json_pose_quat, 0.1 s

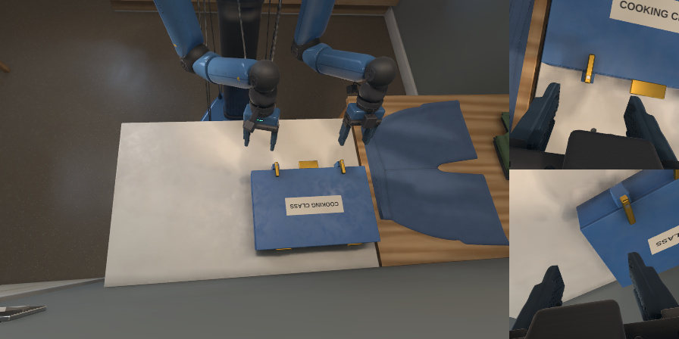R 428 41 220, 38 1 -92, 26 96 12, 70. L 425 343 220, 44 0 -90, 2 -100 0, 70. Base. Camera 751 -47 947, -31 9 -95, 6 100 7
{"right": {"position": [0.428, 0.041, 0.220], "rotation": [0.194, 0.142, 0.970, 0.031], "gripper": 0.070}, "left": {"position": [0.425, 0.343, 0.220], "rotation": [0.000, -0.974, -0.009, -0.226], "gripper": 0.070}, "base": [0.000, 0.000, 0.000]}

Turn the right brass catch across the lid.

{"right": {"position": [0.421, 0.028, 0.227], "rotation": [0.212, 0.159, 0.964, 0.035]}, "left": {"position": [0.418, 0.343, 0.227], "rotation": [0.000, -0.969, -0.009, -0.248]}}
